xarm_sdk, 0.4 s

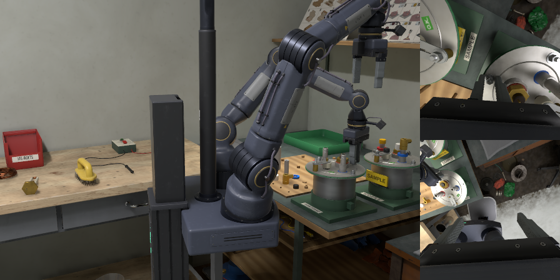R 413 -162 495, 0 0 -100, 0 -100 0, 110. L 542 97 173, 1 0 -100, -83 -56 0, 21. Base. Camera -293 -1360 655, 19 95 -25, 98 -20 -1
right.set_servo_cartesian([412.9, -162.1, 495.3, 180.0, 0.1, 0.0])
right.set_gripper_position(850)
left.set_servo_cartesian([541.5, 97.2, 172.7, -179.8, -0.2, -56.2])
left.set_gripper_position(163)
base.move(0.0, 0.0, 0.0)

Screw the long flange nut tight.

right.set_servo_cartesian([412.7, -162.0, 495.4, 180.0, 0.1, 0.0])
left.set_servo_cartesian([541.2, 97.1, 172.5, -180.0, -0.3, -1.1])
left.set_gripper_position(159)
base.move(0.1, 0.0, 0.0)
